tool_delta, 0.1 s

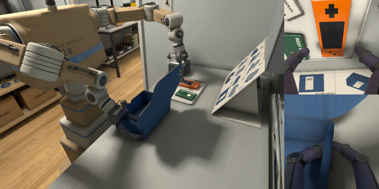R -55 494 470, 68 61 -41, -51 0 -86, 3, tips 0 -14 145, 0 6 145. L 220 454 874, 26 95 -17, 56 0 83, 84, tips 0 51 146, 0 -50 146. Base. Camera 525, -5 54 84, 100 8 0

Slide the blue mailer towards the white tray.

R500500500500500500497t500517492i500474484 L502500504500500500501t500500500i500499500 B500500500
